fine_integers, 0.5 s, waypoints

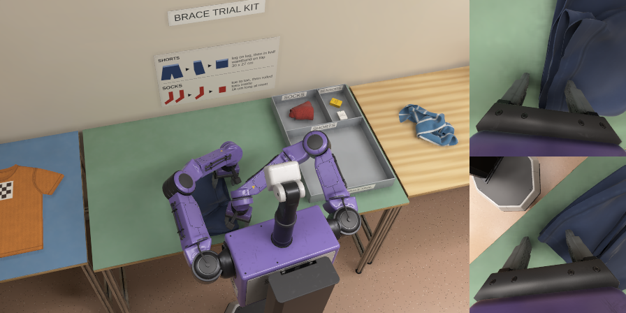R 329 44 16, 5 6 -100, 56 82 8, 69. L 531 31 19, 1 15 -99, 8 99 15, 72. Base. Camera -582 402 1770, 56 -21 -80, -34 -94 1
32938,4414,1551,9164,29734,1143,6927,53115,3119,1887,1243,31223,2378,7204,0,0,0

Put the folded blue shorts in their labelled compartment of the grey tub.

33398,5098,1351,9137,29704,1559,5432,53199,3939,1487,1239,31167,2848,5832,-4,0,-1
